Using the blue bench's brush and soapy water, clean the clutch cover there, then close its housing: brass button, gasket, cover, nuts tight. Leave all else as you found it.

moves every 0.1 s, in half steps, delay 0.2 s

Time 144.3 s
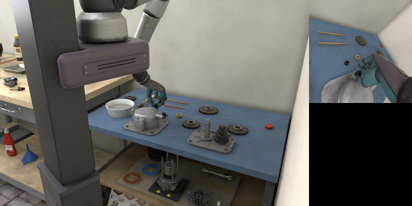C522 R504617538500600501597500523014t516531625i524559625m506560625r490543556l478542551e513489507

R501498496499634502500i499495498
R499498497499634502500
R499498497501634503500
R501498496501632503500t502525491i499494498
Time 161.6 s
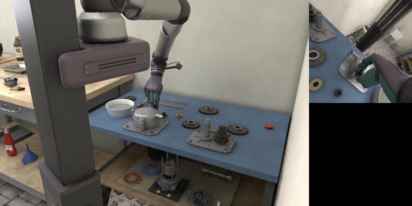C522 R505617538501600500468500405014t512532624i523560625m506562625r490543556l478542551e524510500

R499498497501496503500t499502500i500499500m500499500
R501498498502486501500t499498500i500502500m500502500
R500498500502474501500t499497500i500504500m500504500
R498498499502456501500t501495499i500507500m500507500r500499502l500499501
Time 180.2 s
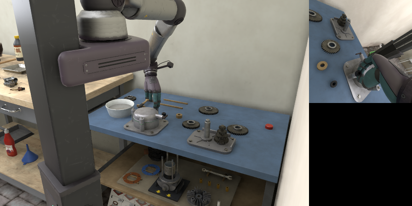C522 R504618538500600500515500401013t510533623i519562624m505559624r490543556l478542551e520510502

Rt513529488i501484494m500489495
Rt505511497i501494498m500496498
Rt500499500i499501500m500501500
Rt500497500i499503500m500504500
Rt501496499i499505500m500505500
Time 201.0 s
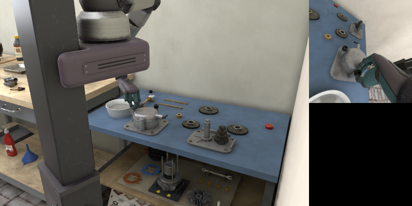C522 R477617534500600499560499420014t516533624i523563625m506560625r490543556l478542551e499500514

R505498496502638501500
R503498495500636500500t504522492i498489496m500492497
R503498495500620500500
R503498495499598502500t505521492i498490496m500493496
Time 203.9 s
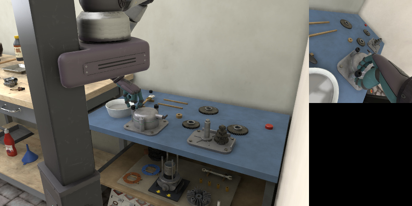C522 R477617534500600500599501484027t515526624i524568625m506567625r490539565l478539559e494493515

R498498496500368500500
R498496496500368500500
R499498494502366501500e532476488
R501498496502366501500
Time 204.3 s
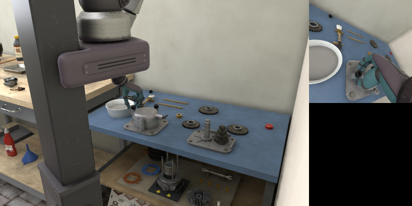C522 R477617534500600500580500560027t515526624i524568625m506567625r490540566l479539559e490484515

R501498496502368501500
R499498497502372501500e597492464
R499500494502372501500e642508439
R502500497502376501500e682526408
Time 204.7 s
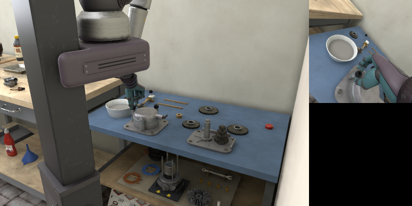C522 R477616534500600499514501599027t515526624i524568625m506567625r490540566l479539559e496480513

R506498499503394502500
R511496502503418502500
R509496504504450501500
hold
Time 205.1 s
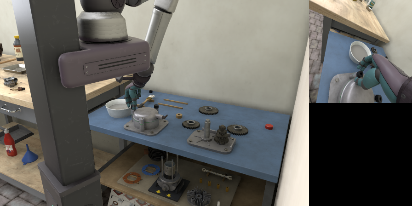C522 R476617533500600499453501588027t515526624i524568625m506567625r490540566l479539559e521482501

hold
hold
hold
Rt500501500m500499500
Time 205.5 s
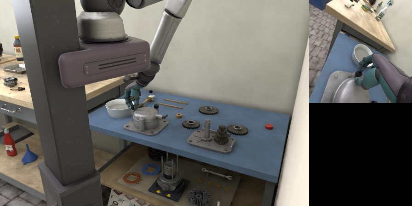C522 R477617533500600500434500575027t515526624i524568625m506567625r490540566l479539559e532487493

R502498501500504500500t500505500i500490500m500496500
R502498501500510500500
R500498500500520500500t500505500i500496500m500496500
R498498499500534500500t500504500m500496500
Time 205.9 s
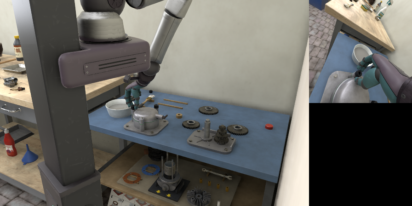C522 R477617534500600500435500576025t515527624i524566625m506566625r490540566l479539559e532487493

R498498499499560502500t500499500m500496500
R498498499500584500500t501499500m500495500
R498498499500608500500t503517495i499493498m500494497r500500498l500500499
R501500498499624497500t505534487i498485495m499488494r500500497l500500497e398504559
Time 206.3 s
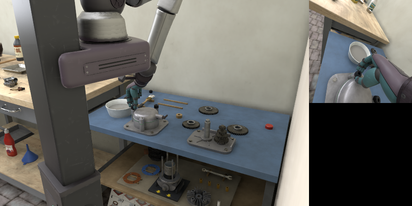C522 R477616534499600500455500589019t514528625i524562625m506561625r490540566l479539559e524483499

R502500497499632497500t506544478i497480492m499483490
R502498497499636497500t506542479i497484493r500500497
R502498497499636497500r500500497l501501498
R501498498498636499500t506538482i496486494m497483491l501501498e457536521
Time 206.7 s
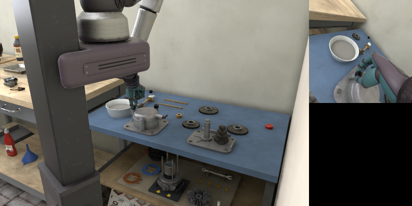C522 R477617534499600500525500597013t514531624i524557624m507560625r490540564l479539557e508483509

R501498498498636499500t506535484i497487495m496484492r500500497l501501498
R499498497498636499500t506532486i498489496m497486494l500500498
R501498496498636499500t505530488i499490496m499487494r500501497l500500498
R501498496498638499500t504527489m500489494l500500498
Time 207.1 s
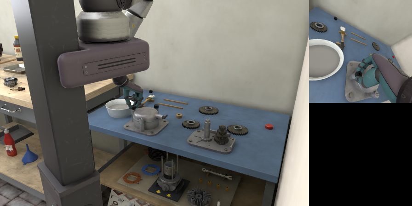C522 R477617535499600501587500550013t514531624i523558624m506560625r490540560l479540555e499488513

R499498497499638502500t503526491i498491497m499489495r500501498l500501498
R499500497499638502500t503525491m499489495r500501498
R499498497499636502500
R499500497499636502500t502524491l500501499
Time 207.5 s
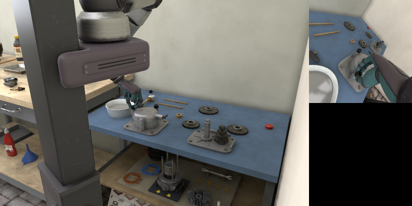C522 R477617535500600500596500472013t515532624i524558625m505561625r490541558l479541552e499497514

R499498497500634500500r499501499
R499498497500634500500
R499500497500634500500t502524491i498489496r499501499
R499500497501634503500t501522492
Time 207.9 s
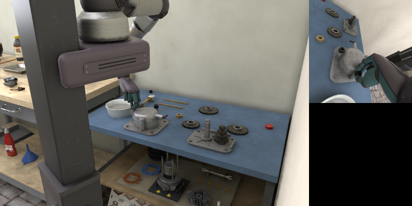C522 R478617534500600500546500411013t515532624i523559625m505561625r490542556l478542551e505505511

R501498498501634503500t500517494i499492497m500491496
R501498498502630501500t501520493i499491496m500490495r500501500
R500498500500614500500t501522492i498489496m500488495
R500498500500590500500t502526490i497487496m500486494
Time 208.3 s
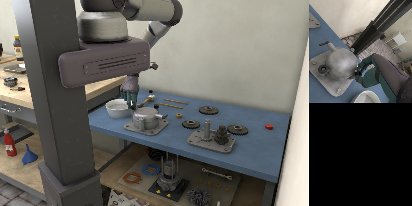C522 R478617534500600500478500402014t515532624i523559625m506561625r489542556l478542551e517511504

R500498500502554501500t502529488i497486495m500484493
R500498500502526501500i497485494
Rt502527489
Rt502526489i497486494m498485493
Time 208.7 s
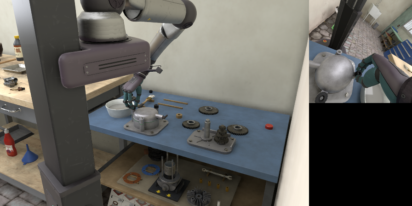C522 R478617534500600499428499430013t514533624i524560625m506562625r490543556l478542551e529512495

Rt502525490i497487495
Ri498488495m498486493
R500498500503496499500t500513496i499494498m500493497
R500498500503492499500t500499500i500499500m501500500
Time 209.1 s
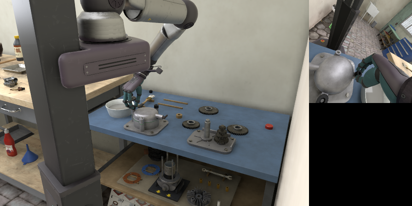C522 R478617534499600499425499433013t514533624i524559625m506562625r490543556l478542551e530513494

R500498500503482499500t500498500i500502500m502502500
R500500500501470498500t500496500i500504500m501504500
R500500500501450498500t499494500i500506500m501506500r500499502l500499501
R499500497501426498500t500495500i499506500m500506500r500500504l501498505
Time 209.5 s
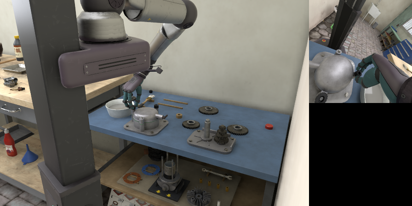C522 R478616534499600500429499430018t515531624i525562625m507564626r490543556l478542551e529512495

R499498497500402500500i499505500m500502500r500499504l500499503
R498496496500382500500i499502500m499500500r501497504l501498506
R498496499500372500500r500498504
R498496499501366498500i500499500r500499504
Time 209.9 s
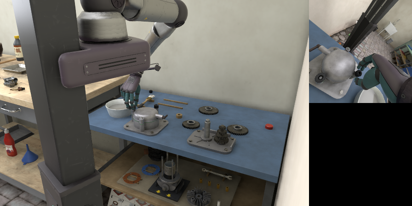C522 R477617535499600500466500406029t515526624i524568625m507569625r490542560l478540554e522512501

R499498497501366498500m500499500r500501503l500500502
R499498497501364498500r500500502
R499496497501366498500r500500502
R499496497501366498500
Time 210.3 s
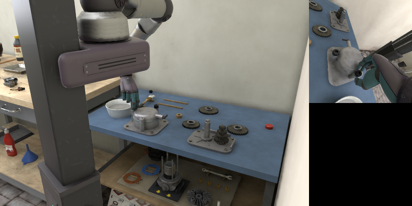C522 R477617535499600500534501406028t515525624i524568625m506568625r490541564l479539558e509508509

R498498496501366498500
R498498496501366498500
R498498496501366498500
R498498496501366498500e486448503
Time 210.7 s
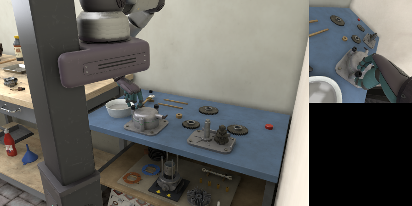C522 R477616535499600500595501468028t515525624i524568625m506568625r490541566l478539559e502500513

R498498496500366500500
R498498496500366500500
R499498497500366500500e518458488
R501498496501366498500
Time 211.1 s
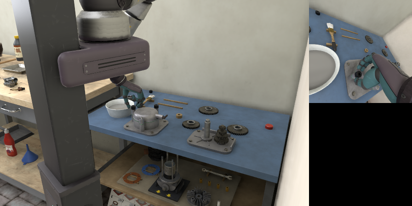C522 R477616535499600500589500546028t515525624i524568625m506568625r490541566l478539559e499490513

R501498496503366499500
R501498496502366501500e568476467
R499498497502368501500
R501498496501368503500e624504431
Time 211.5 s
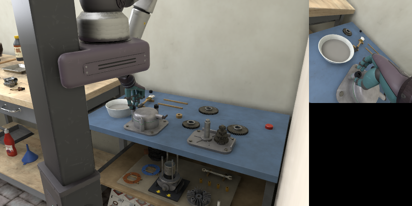C522 R477616535500600500529500596028t515525624i524568625m506568625r490541566l478539559e503484511

R503498495502378501500e648524409
R507498497502398501500
R509496501503428499500
R509498504503460499500
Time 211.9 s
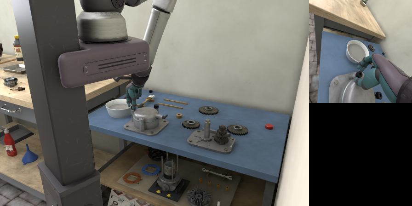C522 R476617533500600499455501589028t515525624i524568625m506568625r490541566l478539559e520482502

hold
hold
hold
hold
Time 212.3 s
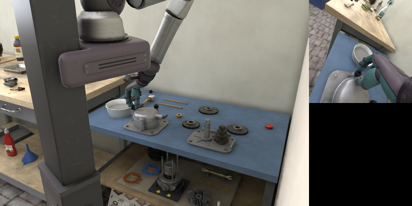C522 R478616534500600500434500575028t515525624i524568625m506568625r490541566l478539559e533487491

R498498499500504500500t500504500i500496500m500495500
R498500499500510500500t500510500i500495500
R498500499500520500500i500495500m500495500
R499500497499534502500t500504500i500495500m500494500
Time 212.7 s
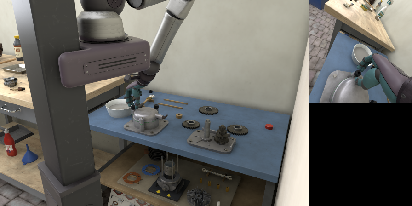C522 R478616534500600500435500576024t515527624i524566625m506566626r490541566l478539559e534488491

R498498499501560503500t501498500i500495500e435478550
R497498498502584501500t502510497i499496499m500496498
R498500499501608498500t504526490i498491496m499491494r500500497l501500498e405492566
R501500498499624497500t506539482i498487494m499486492
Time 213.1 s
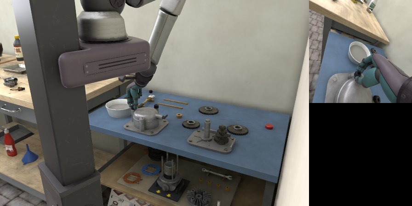C522 R477617534498600500455500589017t514529625i524561626m506560626r490541566l478539559e527485497

R501498498499634497500t506537483m499487493r500500497l501501497
R501498498499636497500t507539481i498486494m499486493r500500497
R500498500499638497500r500500497l501500498e442536533
R500498500498638499500t506536483i497487495m500486493l500500498
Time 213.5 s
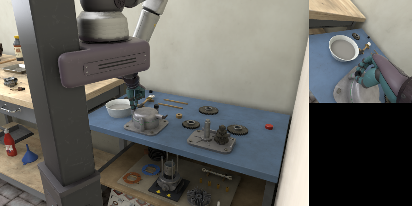C522 R477617534498600500515500599013t513532624i524559624m506560624r490540563l479539557e512485507

R502498501498638499500t506534484r500500497l500500498
R502498501498638499500t506533485i497488495m501488494l500500498
R500498500500638500500t506532486r500501497l500501498e494556506
R500498500500638500500t506531487i498489496m500489495l500501498
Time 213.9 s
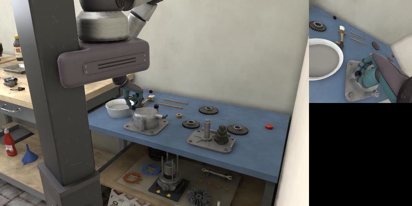C522 R477617534499600500582501557013t513532624i524559624m505560624r490540560l479540554e504491512

R500498500500638500500l500501498
R502498501500638500500t506530488i498489496r500501498
R502498501500638500500
R503498499499638502500e537558477
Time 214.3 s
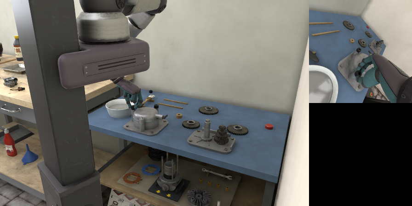C522 R477617534500600500596500471013t513532624i524560625m506561625r490541557l478541552e503501512

R503498499499638502500t506528488r499501499l500501500
R503498499502638501500t506528489
R504498498500638500500
R506498499500638500500t505528488r500501500
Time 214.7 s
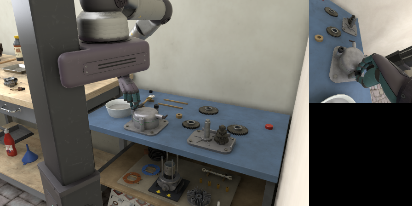C522 R477617534500600500545500411014t514533624i523561625m506561625r490542556l478542551e509510509

R506498499500638500500
R504498498500636500500
R504498498502618501500
R504498498502592501500t506530487i498487495m499487494
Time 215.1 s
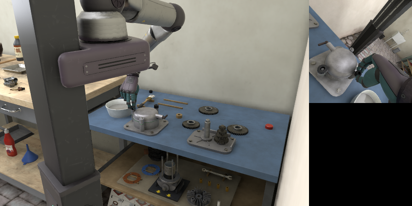C522 R477617534500600500467500406014t514533624i523561625m506561625r490543556l478542551e520516501

R504498498500556500500
R503498499500528500500
R501498498
hold
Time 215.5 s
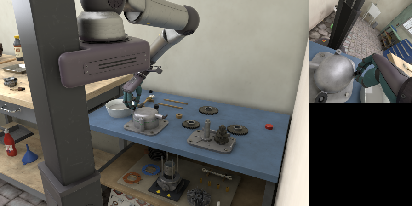C522 R477617534500600499426499433013t514533624i524561625m506561625r490543556l478542551e531518491

hold
R502498497501498498500t504523491i498490496m500490495
R502498497501492498500t501508498i499496499m500496499
R502498497500480500500t500499500i500501500m500501500
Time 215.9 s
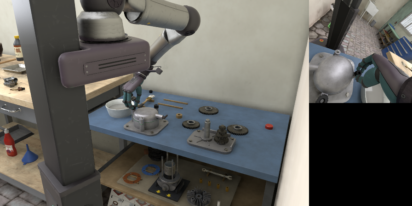C522 R477617534499600500424499435013t515533624i524561625m506561625r490543556l478542551e532518491

R501498498500466500500t500497500i500503500m500503500
R501498498500440500500t500495500i500505500m500505500
R501498498503416499500t501493500i500506500m500506500r500498503l501498503
R498496499503392499500t501495500i500504500m501505500r500497504l500499503
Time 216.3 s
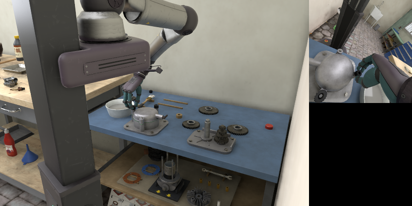C522 R478617534499600500433499425019t514531624i524564625m506564625r490543556l478542551e530518492

R498496499501376498500i500501500m501502500r500498507l501498505
R498496499498368499500r500500504l500499503
R498496499498364499500t500501500m500499500r500500503
R498496499500364500500r500500502l500500502
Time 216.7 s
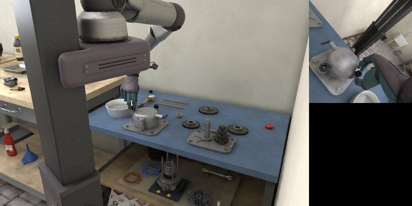C522 R478617535499600501491501400029t515525624i524568625m507569625r490540561l478540555e519515502

R499496497501364498500r500500502
R498498496501364498500r500500502
R498498496501364498500r500500502l501500502
R498498496501364498500
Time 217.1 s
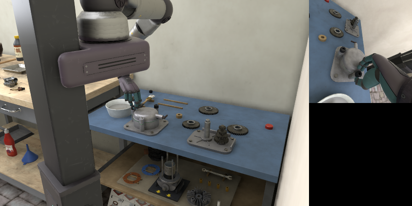C522 R478616535499600500566501425027t515526624i524568625m506568625r490541564l478540558e509509509

R498498496501366498500e484448509
R498498496500366500500l500499501
R498498496500366500500
R499496497501364498500
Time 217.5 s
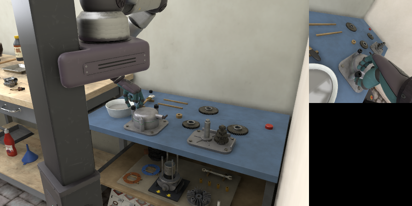C522 R477616535500600500600500496027t515526624i524568625m506568625r490541566l479540559e504500512

R499498494501364498500e510446492
R499498494500364500500
R501498496502366501500
R499498497502366501500e555466469
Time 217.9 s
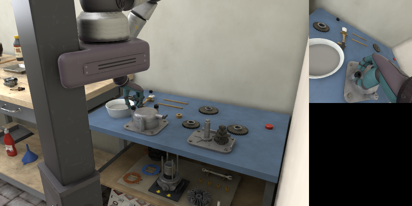C522 R477616535500600500572500569027t515526624i524568625m506568625r490541566l478539560e504490512

R499498497502366501500
R501498496502366501500
R503498495502370501500e611504428
R506500494502388501500e622524416
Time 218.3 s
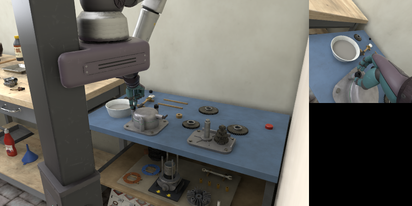C522 R477616534500600500500500600027t515526624i524568625m506568625r490541566l478539560e511484507

R508500498500410500500e619546409
R509498501501444498500
hold
R503496502502492501500
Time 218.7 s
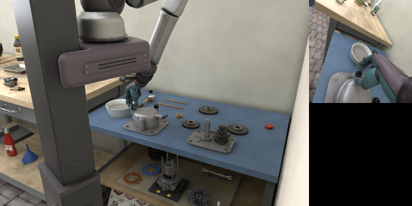C522 R477617533500600499440501580027t515526624i524568625m506568625r490541566l478539560e529485495

hold
hold
hold
R498500499502504501500t500509500i500491500m500495500
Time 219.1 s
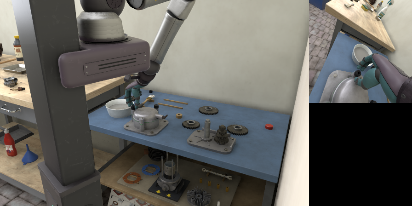C522 R478616534500600500434500575027t515526624i524568625m506568625r490541566l478539560e535488490

R498502499500510500500i500490500
R497502498500522500500t500504500i500496500m500495500
R498502499500534500500t500498500i500501500m500495500
R497502498500558500500m500495500
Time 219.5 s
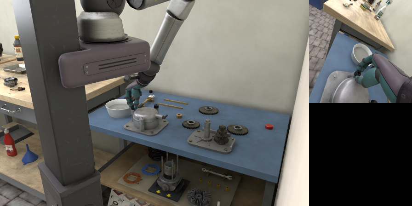C522 R478617534500600500437500577018t515531625i524562626m506564625r490541566l478539560e534488490

R498500499500584500500t502517495i499491498m500494497r500500499l500500499
R499498497500608500500t504533487i497483495m499489494r500500497l501500497
R501498498501624498500t507545477i496478491m499484490
R501498498499632497500t507542478i497482492r500500497l501501497e418522551
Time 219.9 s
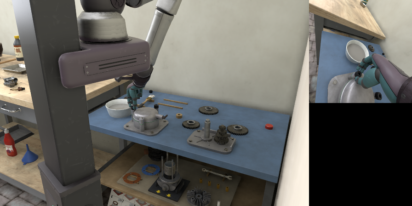C522 R477617534499600500461500592018t514529625i524562625m506560625r490541566l478539560e524484499

R503498499499634497500t507540480m499484492r500500497l501501497
R501498498499634497500t507538482i498484493m498485493
R501498498499636497500t507535484i497486494m498486493r500500497l500500498
R501498498498636499500t507531487i497488495m499488494r500500497l500500498
